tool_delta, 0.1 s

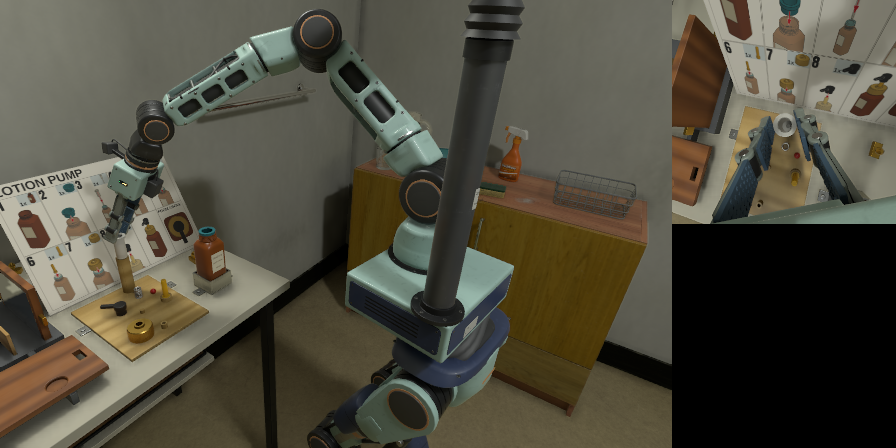R -469 448 816, -45 89 6, 13 0 99, 30. Camera 622, 2 45 89, 100 -4 0

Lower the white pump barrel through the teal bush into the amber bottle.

R506500488500500500494
